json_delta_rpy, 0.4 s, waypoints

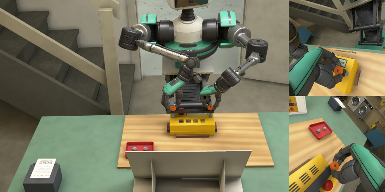R 533 -82 131, 0 1 -100, 33 -94 -1, 17, tips 14 31 124, 23 64 125, 6 62 124, -10 43 56, -22 42 51. L 536 87 133, 0 -1 -100, 69 72 -1, 18, tips 13 -30 123, 24 -62 124, 6 -64 124, -10 -43 56, -22 -42 51. Base. Camera 2077 -64 1151, -85 -8 -53, -6 100 -6

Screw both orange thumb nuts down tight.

{"right": {"position": {"x": 1.0, "y": 0.7, "z": 0.6}, "rotation": {"roll": 0.0, "pitch": 0.1, "yaw": 6.0}, "grip": 0.19, "thumb": {"thumb_x": 0.0, "thumb_y": -1.3, "thumb_z": 0.1}, "index": {"index_x": 0.1, "index_y": 1.0, "index_z": 0.0}, "middle": {"middle_x": 0.0, "middle_y": 1.1, "middle_z": 0.0}, "ring": {"ring_x": -0.5, "ring_y": -0.5, "ring_z": 0.6}, "little": {"little_x": 0.3, "little_y": 0.0, "little_z": -0.1}}, "left": {"position": {"x": 0.3, "y": -0.2, "z": 1.7}, "rotation": {"roll": 0.1, "pitch": 0.1, "yaw": 5.5}, "grip": 0.20, "thumb": {"thumb_x": -0.7, "thumb_y": 0.7, "thumb_z": 0.1}, "index": {"index_x": 0.1, "index_y": -1.4, "index_z": 0.2}, "middle": {"middle_x": 0.2, "middle_y": -1.2, "middle_z": 0.2}, "ring": {"ring_x": -0.1, "ring_y": -0.3, "ring_z": -0.2}, "little": {"little_x": 0.4, "little_y": 0.0, "little_z": 0.0}}, "base": {"forward": 0.1, "left": -0.1, "turn_left": 0.0}}
